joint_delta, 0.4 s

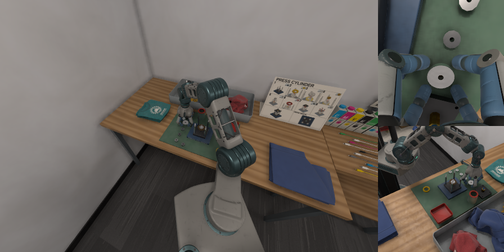R joints 25 -42 42 86 0 52 -14, 642 62 36, 0 0 -100, 85 52 0, 53, tips 0 -36 157, 36 0 157, 0 36 157, -36 0 158. Torso joints 585. Base. Camera 16 149 733, 64 -12 -76, -18 -98 0

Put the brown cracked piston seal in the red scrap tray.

R499501483499500517500504t500498500i502500500m500502500r498500500 B500500500
